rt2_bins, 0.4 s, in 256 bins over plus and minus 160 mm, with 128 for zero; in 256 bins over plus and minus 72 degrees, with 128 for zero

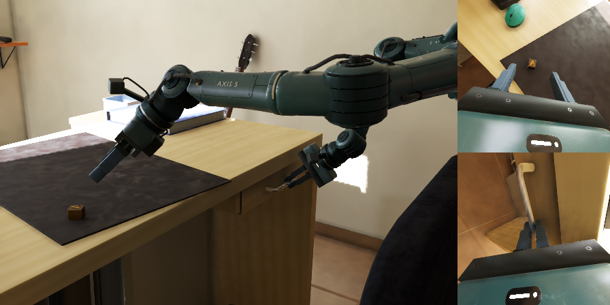R 531 8 25, 76 10 -64, 65 -1 76, 10. L 601 609 223, 59 40 -70, 57 -82 1, 70. Camera -61 1156 510, 55 -78 -30, -82 -58 0

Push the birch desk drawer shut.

0 128 128 126 128 129 128 239 128 128 128 128 128 128 94
